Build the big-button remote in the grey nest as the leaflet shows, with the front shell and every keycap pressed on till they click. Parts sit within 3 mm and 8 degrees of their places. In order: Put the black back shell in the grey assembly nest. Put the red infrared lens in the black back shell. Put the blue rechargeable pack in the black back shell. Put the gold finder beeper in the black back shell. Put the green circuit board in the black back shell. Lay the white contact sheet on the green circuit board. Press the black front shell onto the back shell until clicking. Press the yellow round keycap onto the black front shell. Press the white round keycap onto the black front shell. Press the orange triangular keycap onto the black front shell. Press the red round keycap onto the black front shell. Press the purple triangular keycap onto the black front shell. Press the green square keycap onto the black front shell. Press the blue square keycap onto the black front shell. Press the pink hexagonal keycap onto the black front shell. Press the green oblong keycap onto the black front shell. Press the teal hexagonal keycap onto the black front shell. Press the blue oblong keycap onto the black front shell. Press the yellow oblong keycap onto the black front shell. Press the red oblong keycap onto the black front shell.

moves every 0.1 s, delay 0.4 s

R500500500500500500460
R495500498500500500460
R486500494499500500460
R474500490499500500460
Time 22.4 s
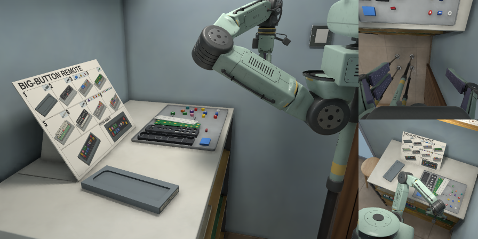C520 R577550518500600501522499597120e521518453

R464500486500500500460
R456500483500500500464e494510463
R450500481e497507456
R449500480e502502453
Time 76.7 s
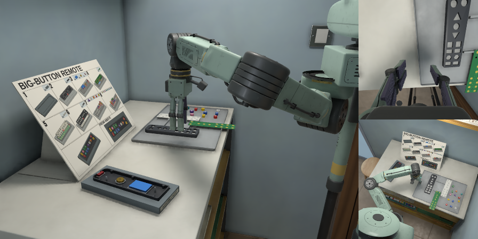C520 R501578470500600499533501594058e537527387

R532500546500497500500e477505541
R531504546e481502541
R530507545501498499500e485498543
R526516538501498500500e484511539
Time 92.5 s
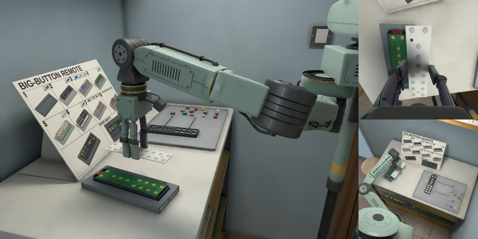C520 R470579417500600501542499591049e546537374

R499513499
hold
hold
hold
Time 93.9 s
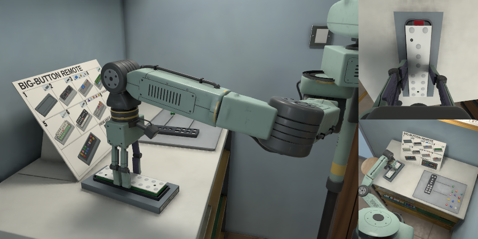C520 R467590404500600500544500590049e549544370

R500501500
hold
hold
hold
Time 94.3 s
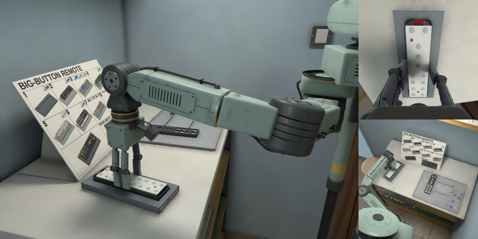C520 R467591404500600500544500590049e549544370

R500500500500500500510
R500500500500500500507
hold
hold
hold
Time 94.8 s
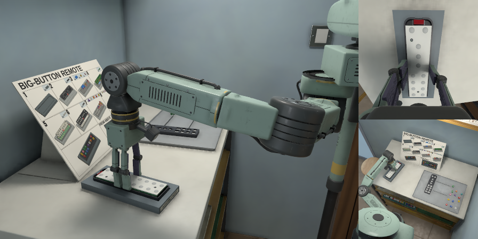C520 R467591404500600500544500590049e549544370

hold
R500491500500500500510
R500481503
R503472513500499501500
R507471526500498500500e496483508
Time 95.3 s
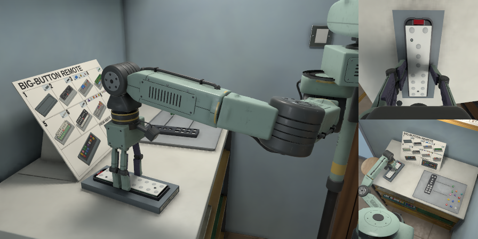C520 R467591404500600500544500590056e549544370

R511478541500497500500e493484510
R512490551500497500500e490488512
R513497556500497500500
R514499556500497500500
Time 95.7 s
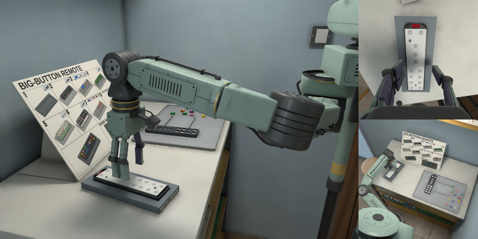C520 R468583408500600500543500590066e549541371

R514500556500497500500e484494517
R515500557500497499500e482492520
R515500557501497499500e481492523
R514500557501497500500e480493525
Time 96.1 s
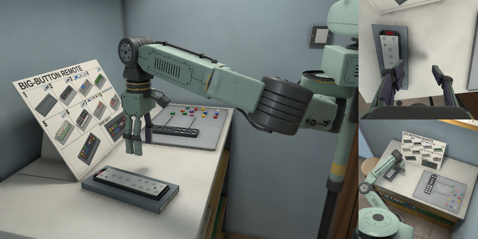C520 R473578429500600500539500592066e545536376

R514501556501497500500e480494527
R514500557500497500500e479493531
R514500557500496500500e480493533
R514500556e481494535
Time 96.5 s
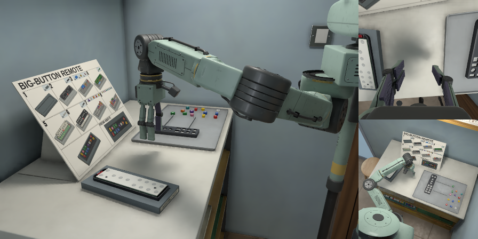C520 R479579452500600500535500594066e537533384

R515502557501497500500e481495538
R514507554501497500500e483498537
R511516547501497500500e485502532
R508525535500497500500
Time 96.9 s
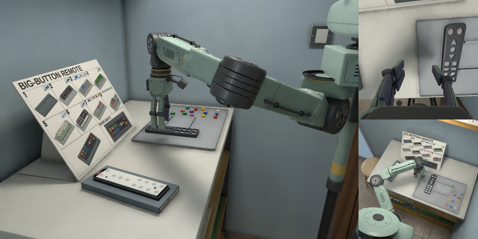C520 R485578476500600499530501595066e529530396

R505526520
R503523508
R500513500
hold
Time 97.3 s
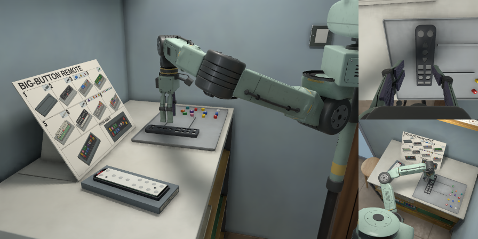C520 R490583496500600500527500596066e522529411

hold
hold
R500505500
R501511500
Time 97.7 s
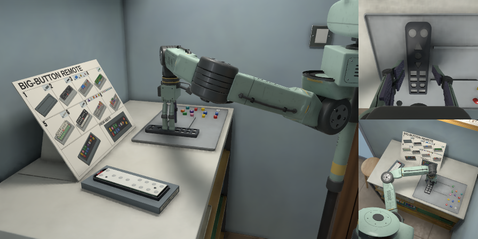C520 R491591500500600500525500597066e519533415

R501512500
R500509500
R499506500
R500504500
R500502500
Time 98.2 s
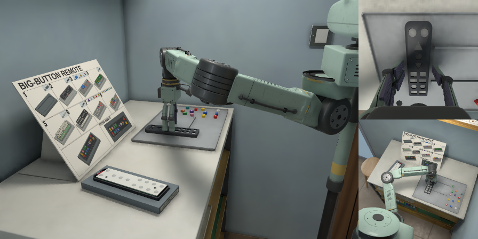C520 R491592500500600500526500597066e519534415

hold
R500500500500499500483
hold
hold
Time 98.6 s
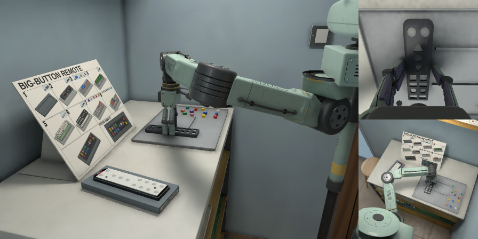C520 R491596500500600500526500597066e518535414

hold
hold
hold
hold
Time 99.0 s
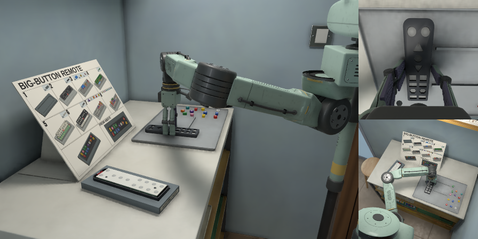C520 R491596500500600500525500597059e518535414

hold
hold
hold
R500490500e502493500
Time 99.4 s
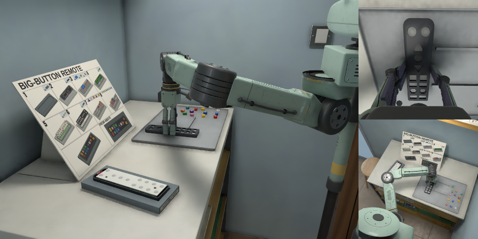C520 R491596500500600500525500597057e518535414

R499480498500501500500e504488499
R497468491500502500500e507485494
R495464480500502500500e511486485
R491469465500503500500e514490475
R488478453500503500500e517495467
R485488445500503500500e519500462
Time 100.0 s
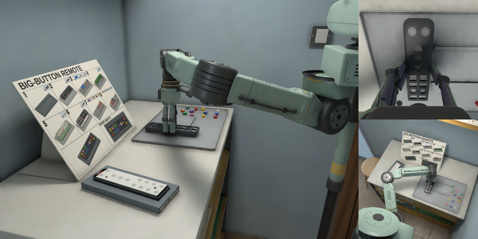C520 R491593500500600500525500597057e519533414

R485495444500503500500e519504463
R485499444500503499500e519507465
R486501444499503499500e519508468
R486500443499503500500e520507471
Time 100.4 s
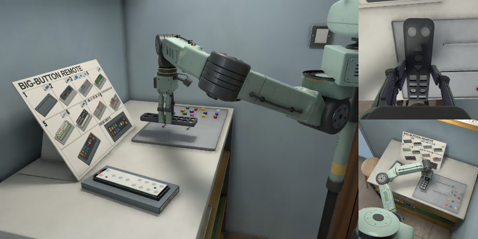C520 R488581489500600500529500596057e524529405

R485500444499503500500e520507473
R485500444500503500500e519507476
R485500443500503500500e518507478
R485500443500503500500e517506481
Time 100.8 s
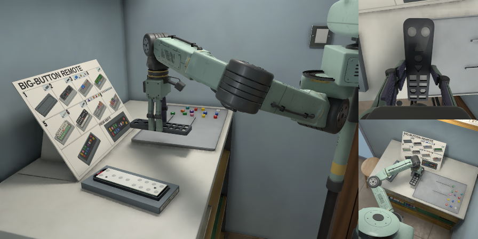C520 R482578466500600501533499595057e532531390

R485500445499503500500e515506484
R485501443499503500500e514505486
R486501445499503501500e512505488
R487507451499503501500e510507490
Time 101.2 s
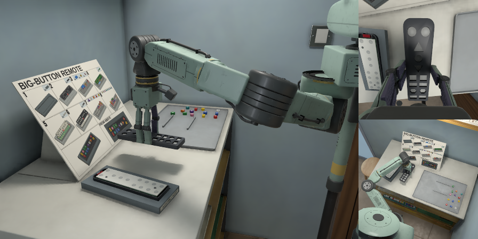C520 R476578440500600501537499593057e541535380

R489514459500503500500e507510492
R493519474
R497519490
R499513499
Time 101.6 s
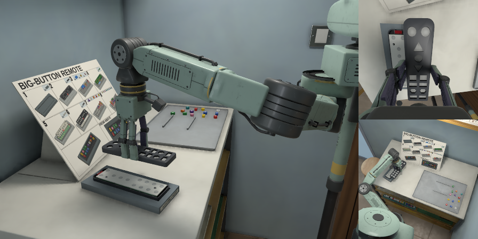C520 R470579419501600501541499591057e546537374

hold
hold
hold
R500501500
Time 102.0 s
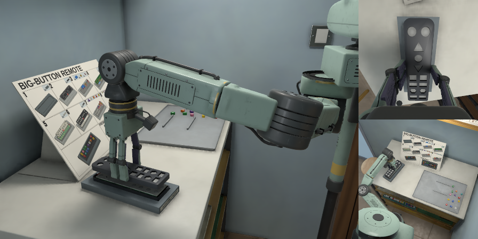C520 R467584405501600501544499590057e548542371

R500503500
R500505500
R500505500
R500505500
R500504500
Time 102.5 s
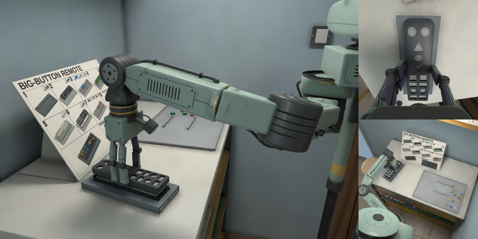C520 R467587405500600500544499590057e548542371

R500504500
R500504500
R500504500
R500505500
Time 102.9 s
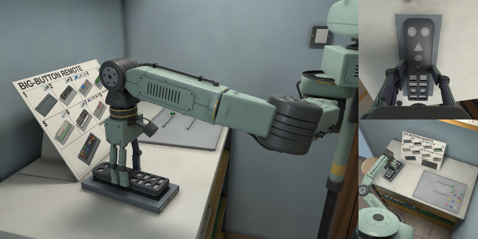C520 R467589405500600500544499590057e548543371

R500508500500500500500
R500510500
R500512500
R500514500
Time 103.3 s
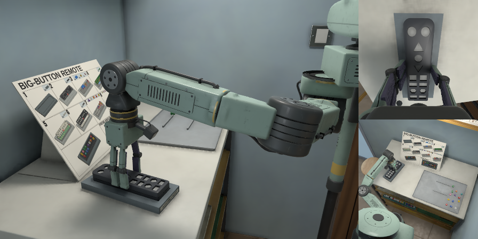C520 R467590405500600500544500590057e548544370

R500514500
hold
hold
R500507500e502499499
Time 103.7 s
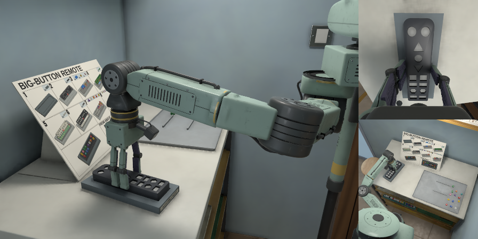C520 R467590405499600500544500590057e548545370

R500501500500500499510
R500500500500500499506
hold
hold
hold
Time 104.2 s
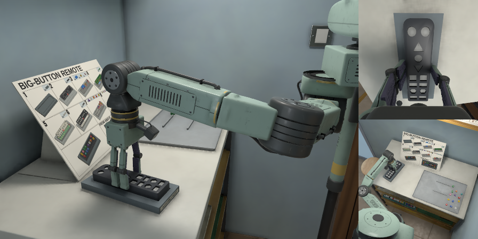C520 R467590405499600500544500590057e549544370

hold
R500490500500500500460
R501480503500500500460
R505472514500499500460
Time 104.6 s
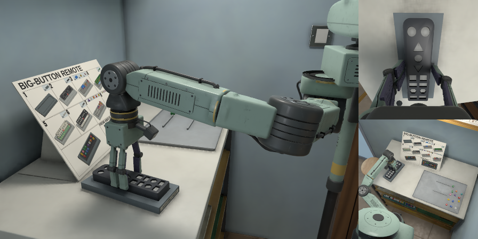C520 R467590405500600500544500590063e548544370

R510473527e499483506
R515481542500499500500e497485507
R519491550500498500500e494490508
R520498555500498500500e491495509
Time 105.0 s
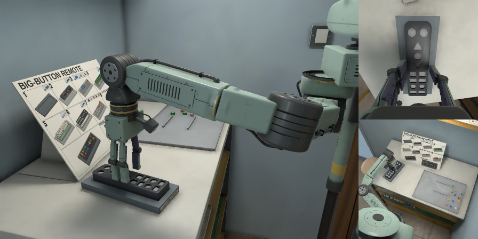C520 R467585406500600500544500590049e548542371

R520500555e488494512
R520500557500498500500e485494515
R520500555e485494516
R520500554501498499500e484492519
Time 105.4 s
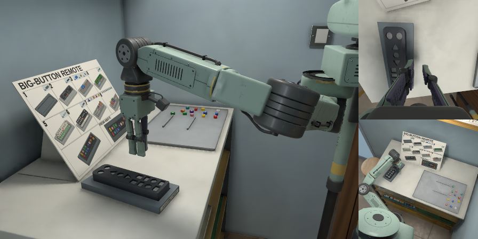C520 R473578423500600500542500591020e547537374

R520500554e483492521
R521500555501499500500e481492525
R521500556500498500500e480493528
R521500557e479492532
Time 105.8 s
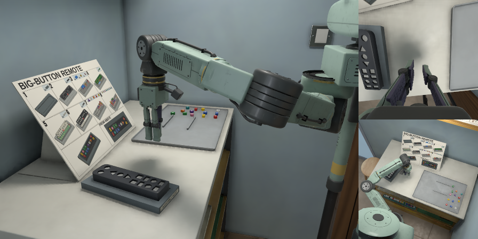C520 R482578446499600499540501592020e541534379

R520500555e480492534
R520500554501499500500e482492535
R520501556501498500500e482492539
R520500556e479501542
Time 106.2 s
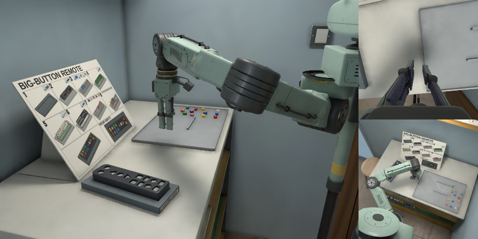C520 R490578469500600499537501593020e534530389

R520500555501498500500e478510543
R520500554501498500500
R520500554
R521500556500499500500e491496550
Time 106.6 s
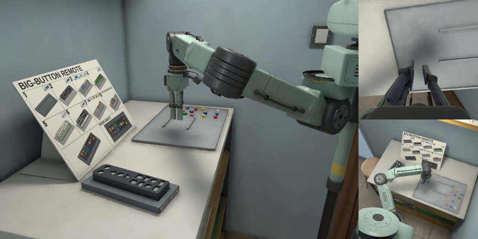C520 R497578489500600500536500593020e526526405

R520500555500498500500e495494551
R520500555e498495551
R520500555501498501500e501497552
R520500555e504499552
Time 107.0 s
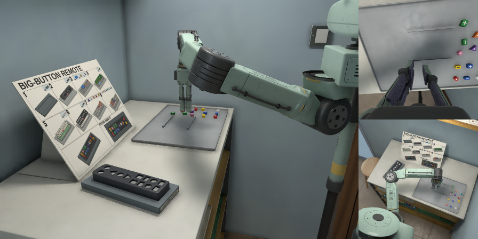C520 R506578515500600500534500594020e518528424

R520500554501498500500e506502552
R521502555e509503554
R519506553501499501500e512504552
R517515547501499501500e511509545
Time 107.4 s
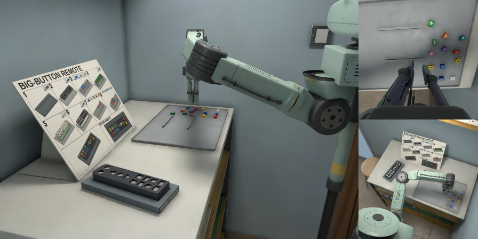C520 R514578535500600499531500595020e517526446

R512523536e508513534
R507526521501499500500
R502523509
R499513501
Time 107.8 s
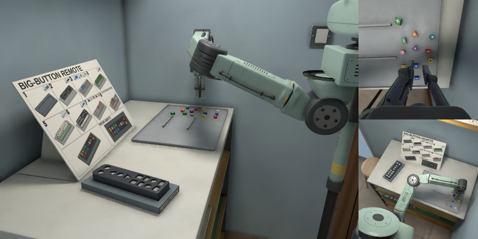C520 R523580560500600500529500596020e520527469

R499505499
hold
hold
R500506499
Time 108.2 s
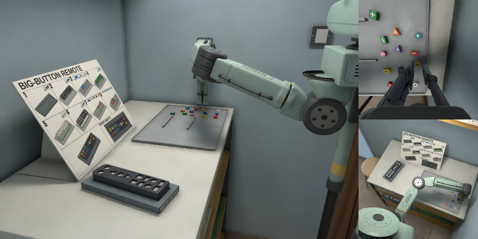C520 R525589568500600500528500596020e522533478

R501511498
R501513499
R500509500
R500506500
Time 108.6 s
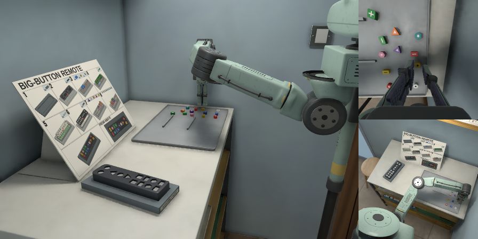C520 R525590568500600500528500596020e522533478

R500504500
hold
hold
R500500500500500500488
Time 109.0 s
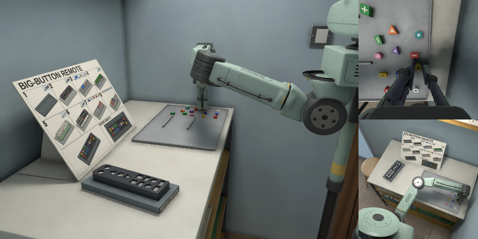C520 R525594567500600500528500596020e521535477

hold
hold
hold
hold
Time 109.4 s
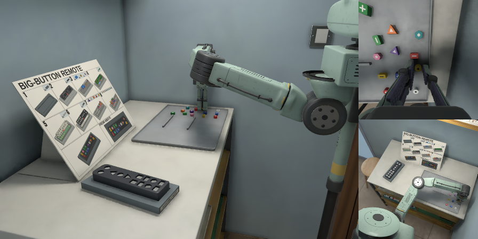C520 R525595567500600500528500596020e521536477

hold
hold
hold
R500490500
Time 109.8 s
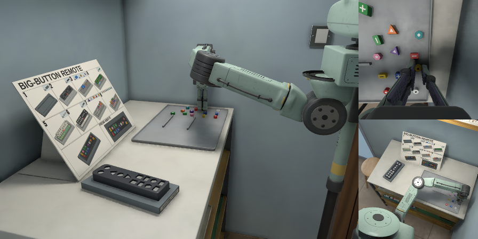C520 R525595567500600500528500596014e521536477

R500480498e503488499
R496469491500499500500e503481493
R490466481
R483470468
R478480458
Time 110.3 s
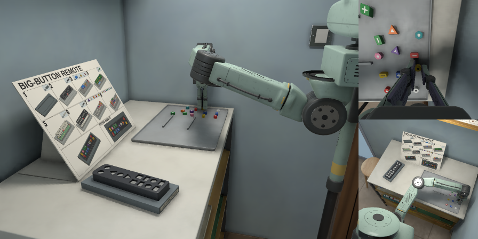C520 R525593567500600501528499596013e521536477

R474489450499499500500e490492452
R474495449e492494451
R474499449499499499500e494497451
R474500449e496501451
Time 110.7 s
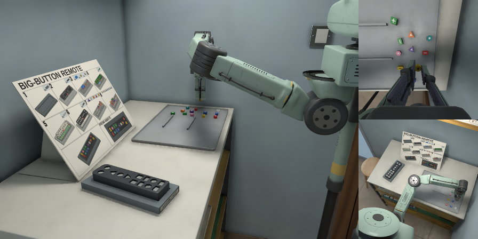C520 R521580558500600501527499596013e520529470

R474501449499499500500e498502452
R474500449499499500500e501502454
R474500450e503503455
R473501448e505505455
